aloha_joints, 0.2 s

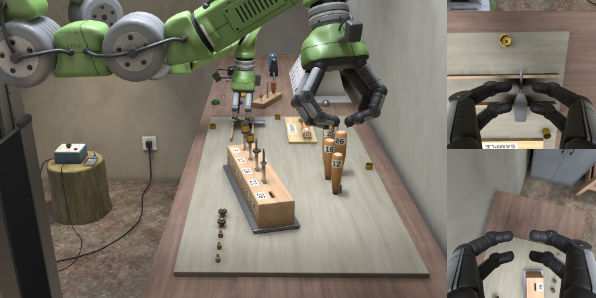R joints -4 9 69 41 95 146 -82, 592 -268 272, 11 -41 -91, -96 -26 0, 23, tips 18 -19 130, 18 19 131, -18 19 131, -18 -20 131. L joints 38 6 28 67 130 131 1, 419 478 35, -6 0 -100, 3 100 0, 28, tips 18 22 131, 18 -22 131, -18 -22 131, -18 22 131. Torso joints 800. Base. Camera 472 -993 535, -7 92 -38, 100 6 -3
[0.672, 0.108, 0.490, 1.178, 2.266, 2.294, 0.021, 0.22, 0.018, 0.022, 0.131, 0.018, -0.022, 0.131, -0.018, -0.022, 0.131, -0.018, 0.022, 0.131, -0.063, 0.163, 1.207, 0.715, 1.660, 2.547, -1.426, 0.18, 0.018, -0.019, 0.130, 0.018, 0.019, 0.131, -0.018, 0.019, 0.131, -0.018, -0.020, 0.131, 0.800, 0.000, 0.000, 0.000]

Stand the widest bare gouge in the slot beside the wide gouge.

[0.670, 0.117, 0.455, 1.174, 2.300, 2.243, 0.059, 0.20, 0.018, 0.019, 0.131, 0.018, -0.019, 0.131, -0.018, -0.019, 0.131, -0.018, 0.019, 0.131, -0.063, 0.163, 1.207, 0.715, 1.660, 2.547, -1.426, 0.18, 0.018, -0.019, 0.131, 0.018, 0.019, 0.131, -0.018, 0.019, 0.130, -0.018, -0.019, 0.131, 0.800, 0.000, 0.000, 0.000]
